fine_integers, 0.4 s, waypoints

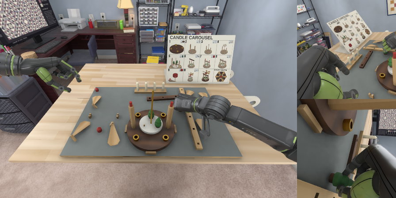R 554 -161 46, 68 -20 -70, 26 96 -2, 8, tips 15 31 124, 16 62 126, 6 44 68, -10 40 60, -21 40 54. L 475 269 239, -2 -55 -83, -71 59 -38, 19, tips 15 -23 124, 15 -70 126, 6 -44 74, -10 -40 66, -21 -39 59. Base. Head 0 42. Camera 106 1 499, 74 0 -67, 0 -100 0
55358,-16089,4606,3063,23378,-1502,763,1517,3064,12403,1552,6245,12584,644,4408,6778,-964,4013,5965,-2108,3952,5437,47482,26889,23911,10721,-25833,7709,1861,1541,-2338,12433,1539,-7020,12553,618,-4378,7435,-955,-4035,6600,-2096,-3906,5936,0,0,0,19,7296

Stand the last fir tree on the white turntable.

54409,-15957,9611,2962,23382,-1456,0,1591,4192,12082,1721,5055,12247,649,4410,6337,-964,4113,5665,-2128,4094,5121,47478,26894,23916,10723,-25834,7710,1845,1554,-2345,12434,1521,-7074,12566,613,-4391,7459,-956,-4031,6559,-2154,-3911,5895,-12,22,2,22,7299
